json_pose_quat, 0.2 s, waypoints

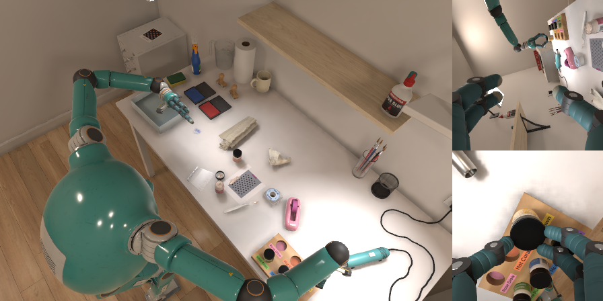R 468 -601 106, 0 0 -100, -86 -50 0, 30, tips 0 -24 144, 12 27 146, -12 18 145. L 468 170 258, 0 -100 0, 34 0 -94, 60, tips 0 39 145, 12 -38 146, -12 -38 147. Base. Camera 7 -601 1305, 38 42 -82, 77 -64 3
{"right": {"position": [0.468, -0.601, 0.106], "rotation": [0.000, 0.867, -0.498, 0.000], "gripper": 0.030, "thumb": [0.000, -0.024, 0.144], "index": [0.012, 0.027, 0.146], "middle": [-0.012, 0.018, 0.145]}, "left": {"position": [0.468, 0.170, 0.258], "rotation": [0.120, 0.124, 0.698, -0.695], "gripper": 0.060, "thumb": [0.000, 0.039, 0.145], "index": [0.012, -0.038, 0.146], "middle": [-0.012, -0.038, 0.147]}, "base": [0.000, 0.000, 0.000]}

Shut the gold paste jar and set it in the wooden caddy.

{"right": {"position": [0.468, -0.601, 0.107], "rotation": [0.000, 0.865, -0.502, 0.000], "gripper": 0.014, "thumb": [0.000, 0.005, 0.131], "index": [0.012, -0.003, 0.134], "middle": [-0.012, 0.003, 0.140]}, "left": {"middle": [-0.012, -0.039, 0.146]}}
